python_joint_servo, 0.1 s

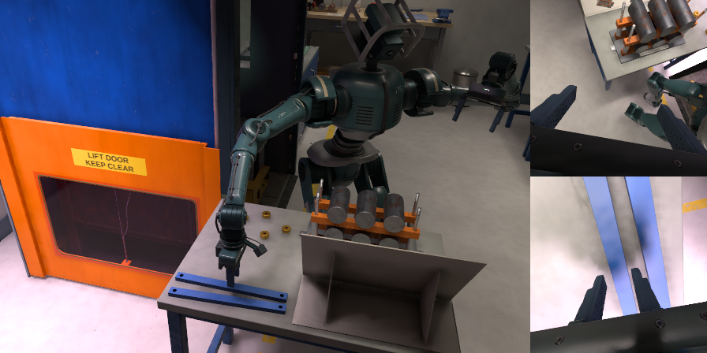R joints 85 61 -116 41 112 -69 -81, 463 -620 764, -1 0 -100, 84 -53 -1, 35. L joints 75 72 -33 129 117 -94 -1, 331 218 1094, 23 -47 -85, -90 -44 0, 110. Torso joints 327. Base. Camera 1366 -845 1621, -82 28 -49, 31 95 3
right.servo_j([1.476, 1.063, -2.029, 0.721, 1.959, -1.198, -1.414])
right.gripper.move(0.035)
left.servo_j([1.305, 1.256, -0.571, 2.245, 2.035, -1.638, -0.019])
left.gripper.move(0.110)
torso.move(0.327)
base.move(0.000, 0.000, 0.000)

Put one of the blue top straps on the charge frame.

right.servo_j([1.402, 1.016, -2.054, 0.645, 2.038, -1.141, -1.461])
left.servo_j([1.303, 1.258, -0.571, 2.246, 2.035, -1.636, -0.020])
